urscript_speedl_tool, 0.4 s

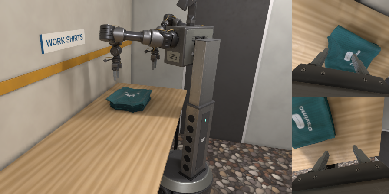R 86 465 1977, 0 100 1, 25 0 97, 75. L -217 495 1733, 0 100 0, 15 0 99, 75. Base. Camera 749, 1 35 94, 100 -3 0

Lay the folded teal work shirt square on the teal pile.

speedl(in_tool([-0.026, 0.035, -0.008, 0.00, 0.00, 0.00]), a=5) # right
rq_move(73) # right
speedl(in_tool([0.023, -0.181, 0.013, -0.02, 0.00, -0.07]), a=5) # left
rq_move(75) # left
set_base([0.000, 0.000, 0.000])
